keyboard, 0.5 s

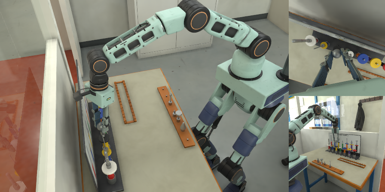R -199 760 685, -10 99 -10, -74 -1 67, 32. Base. Camera 946, -3 67 74, 100 4 0

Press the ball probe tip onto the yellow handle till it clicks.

> f6 x32
